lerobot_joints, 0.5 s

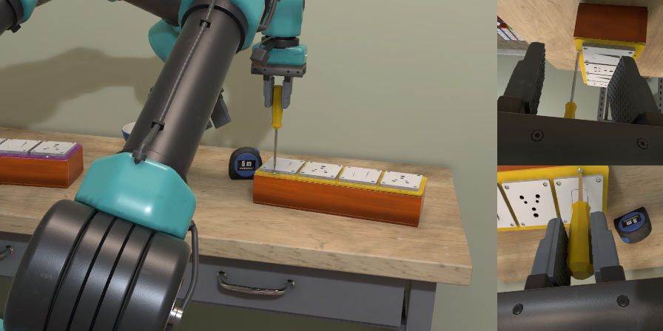R joints -26 61 52 -19 76 13, 765 20 213, 0 0 -100, -32 95 0, 20. L joints -4 54 62 13 67 -91, 761 163 147, -4 -53 -85, 100 -2 -4, 57. Camera -400 -595 506, 82 48 -31, 51 -86 3
{"right_j1.pos": -25.5, "right_j2.pos": 61.0, "right_j3.pos": 52.5, "right_j4.pos": -18.7, "right_j5.pos": 76.4, "right_j6.pos": 13.0, "right_grip.pos": 22, "left_j1.pos": -4.1, "left_j2.pos": 53.5, "left_j3.pos": 61.7, "left_j4.pos": 13.1, "left_j5.pos": 67.1, "left_j6.pos": -91.4, "left_grip.pos": 60}

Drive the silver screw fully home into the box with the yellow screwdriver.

{"right_j1.pos": -25.3, "right_j2.pos": 60.9, "right_j3.pos": 52.5, "right_j4.pos": -18.8, "right_j5.pos": 76.2, "right_j6.pos": -47.7, "right_grip.pos": 0, "left_j1.pos": -4.0, "left_j2.pos": 53.5, "left_j3.pos": 61.7, "left_j4.pos": 13.1, "left_j5.pos": 67.1, "left_j6.pos": -91.4, "left_grip.pos": 60}
